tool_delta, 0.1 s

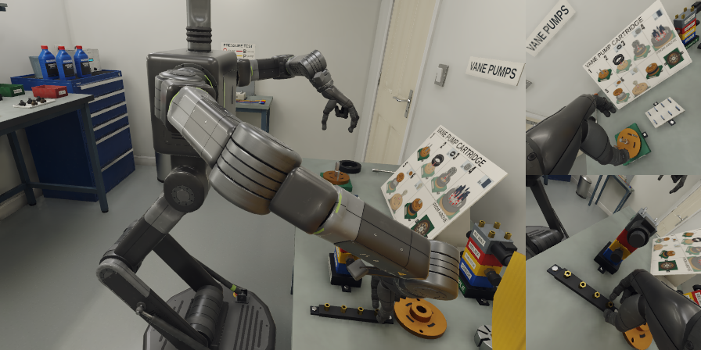R 255 504 467, 1 100 -1, 7 1 100, 9, tips 15 30 124, 16 64 125, 6 43 74, -10 40 66, -22 39 60. L 265 283 1034, 0 100 0, -99 0 11, 72, tips 15 -3 125, 23 -90 126, 6 -91 126, -10 -40 66, -22 -39 59. Base. Camera 530, 2 41 91, 100 -4 0

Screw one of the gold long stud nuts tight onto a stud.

R500500500500501500497t500503500i500497500m500500500r500500500l500500500 L500500500500500500501t500501500i500500500m500500500r500500500l500500500 B500500500
